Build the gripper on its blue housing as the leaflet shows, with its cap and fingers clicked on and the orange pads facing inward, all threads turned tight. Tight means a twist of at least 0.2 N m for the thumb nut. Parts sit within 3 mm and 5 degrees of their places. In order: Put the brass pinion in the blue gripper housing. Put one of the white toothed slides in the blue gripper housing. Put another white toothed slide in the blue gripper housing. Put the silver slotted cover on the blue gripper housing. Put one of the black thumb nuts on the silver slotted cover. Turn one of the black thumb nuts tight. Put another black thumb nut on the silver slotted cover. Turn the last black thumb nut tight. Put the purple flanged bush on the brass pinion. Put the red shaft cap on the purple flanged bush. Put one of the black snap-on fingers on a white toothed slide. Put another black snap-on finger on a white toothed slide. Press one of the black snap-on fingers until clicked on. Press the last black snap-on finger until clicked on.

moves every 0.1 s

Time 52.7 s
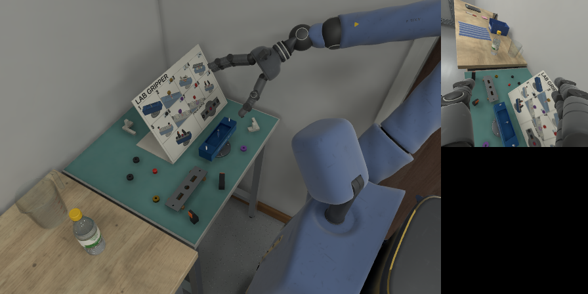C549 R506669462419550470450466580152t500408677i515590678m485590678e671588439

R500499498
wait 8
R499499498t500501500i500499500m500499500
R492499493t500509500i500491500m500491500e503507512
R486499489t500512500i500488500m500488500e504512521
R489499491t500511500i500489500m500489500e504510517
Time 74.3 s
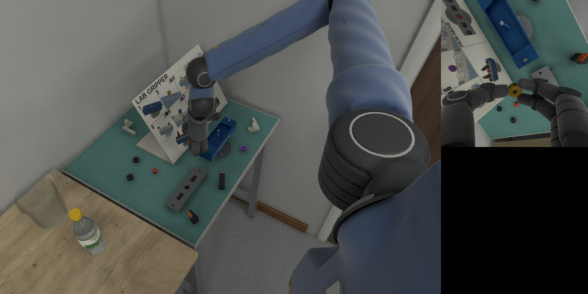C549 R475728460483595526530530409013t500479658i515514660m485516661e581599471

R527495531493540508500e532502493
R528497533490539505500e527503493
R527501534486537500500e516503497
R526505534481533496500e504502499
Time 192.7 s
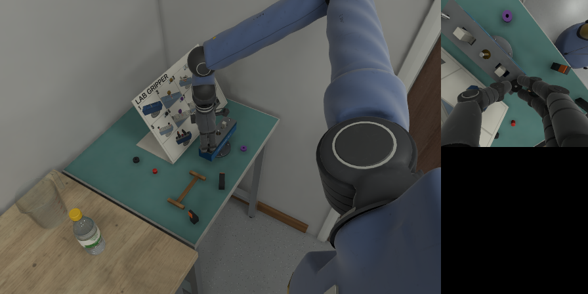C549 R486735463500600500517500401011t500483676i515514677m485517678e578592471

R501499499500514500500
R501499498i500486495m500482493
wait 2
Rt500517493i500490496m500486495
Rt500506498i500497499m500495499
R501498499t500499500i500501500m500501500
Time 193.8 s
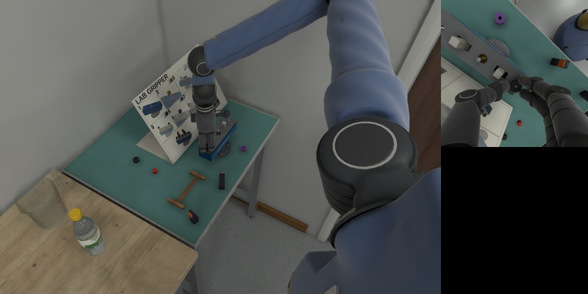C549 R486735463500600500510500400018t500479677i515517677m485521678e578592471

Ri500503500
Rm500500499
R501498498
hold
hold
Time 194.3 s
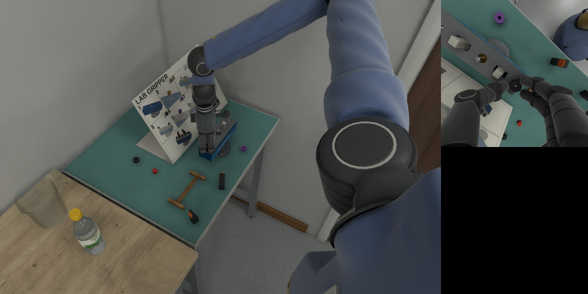C549 R486735463500600500509500400021t500477677i515520677m485522678e578592471

R501498499500497500500i500502500
R500498499500480500500t500499500e498502500
R500499499500463500500i500502501
R500499499500455500500
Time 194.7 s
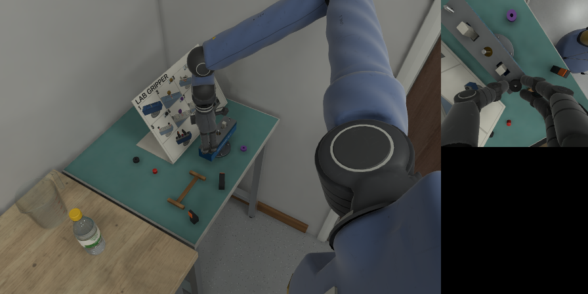C549 R486735463500600499537499407022t500477677i515521677m485522678e578592471

R500498499500453500500e496498501
R500498498500453500500m500501501
R500498498500453500500
R501499497500453500500e496499501
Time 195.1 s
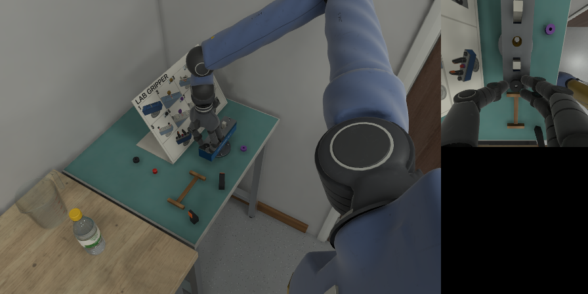C549 R485735463500600500588499453023t500477677i515522678m485523678e576591471

R500498497500456501500
R500498498500473501500
R501499499500491500500
R501498499500499500500
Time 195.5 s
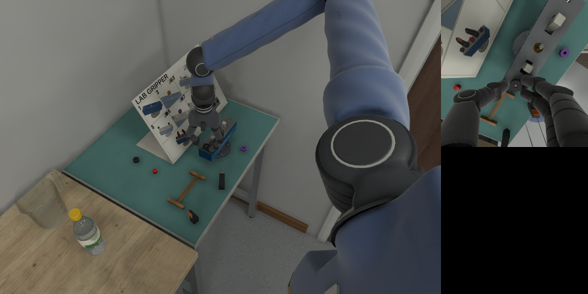C549 R485735462500600500600500494023t500477677i515522678m485523678e576590471

hold
R501499499t500504500i500495500m500495500
Rt500505500m500494500
R500499500t500505500i500495500m500494500
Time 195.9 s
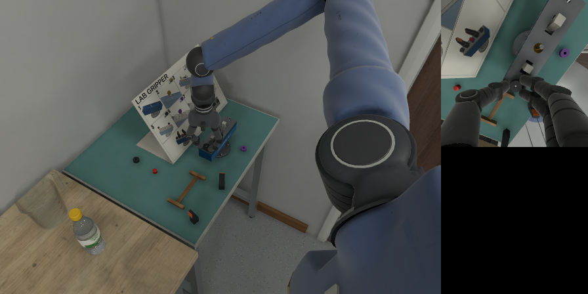C549 R485735463500600500600500494017t500479677i515519678m485520679e576590471

Rt500501500i500499500m500498500
R501499500500501500500t500508497i500493497m500492497
R501499500500505500500t500516493i500487495m500486494
R501499499500510500500t500523489i500482492m500481491
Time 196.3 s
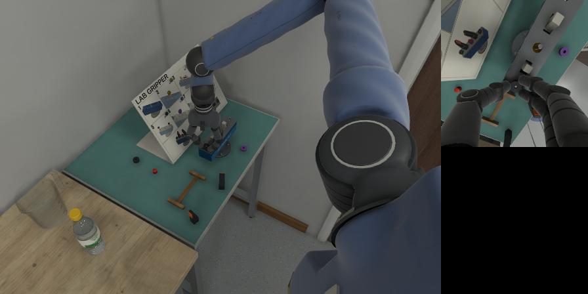C549 R485735463500600499599500489014t500481676i515516677m485519678e576590471

R501499500500518500500i500484494m500481492
R501498500500525500500m500481492
R501498499501528500500t500518492i500488495m500482493
R501499499501528500500e500505500
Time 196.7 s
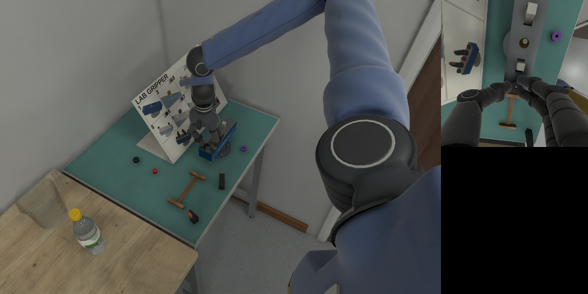C549 R485735463500600500589500454010t500484675i515514677m485519678e576590471

R501499499500527500500t500518492i500488495m500481492
R501499499500524500500t500519492i500488495m500479492
R501499499500517500500
R500500498500510500500i500490496
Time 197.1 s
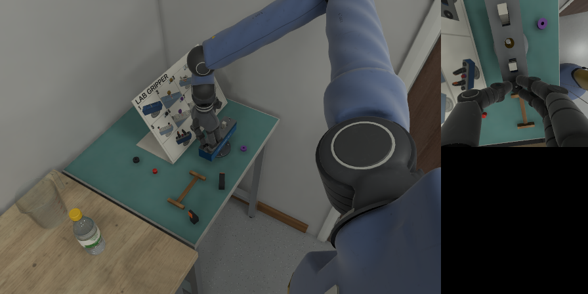C549 R485735463500600500572500430008t500485675i515512676m485519679e577591471

R500500498
Rt500514494i500493498m500480492
Rt500511496i500496499m500482493
Rt500507498i500499500m500485494
R500501498500504500500t500504499i500502500m500488495
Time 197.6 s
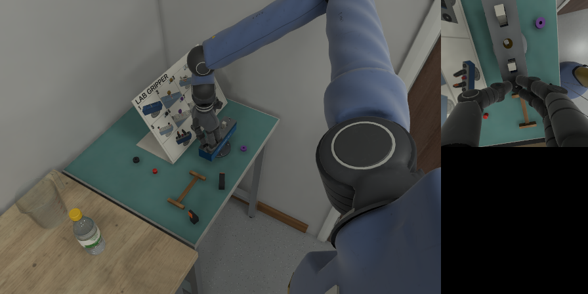C549 R485735463500600500570500428009t500484675i515512676m485520679e577591471

R500501498500517500500t500501500i500505501m500491496
R501501499500529500500e500506501
R500501499499525500500t500501500i500506503
R499501499499515500500t500502499i500505502m500489496
